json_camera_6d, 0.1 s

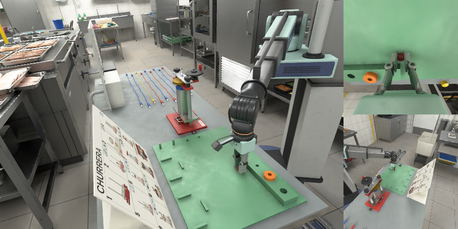R 240 182 741, 9 87 49, -33 -43 84, 16. Base. Camera 568, -9 -87 -49
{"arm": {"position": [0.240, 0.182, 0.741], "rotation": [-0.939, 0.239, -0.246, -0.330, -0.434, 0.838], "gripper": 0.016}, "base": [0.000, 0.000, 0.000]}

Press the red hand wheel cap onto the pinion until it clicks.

{"arm": {"position": [0.239, 0.173, 0.736], "rotation": [-0.939, 0.239, -0.246, -0.330, -0.434, 0.838], "gripper": 0.000}, "base": [0.000, 0.000, 0.000]}
